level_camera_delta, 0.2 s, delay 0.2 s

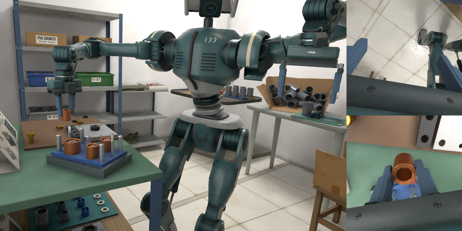R -388 228 955, 0 100 1, 63 -1 78, 34. L 344 82 664, 0 100 0, -83 0 55, 110. Base. Camera 361, 1 22 97, 100 -5 0

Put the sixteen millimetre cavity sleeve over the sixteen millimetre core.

R573490437499531500466 L500500500 B500500500
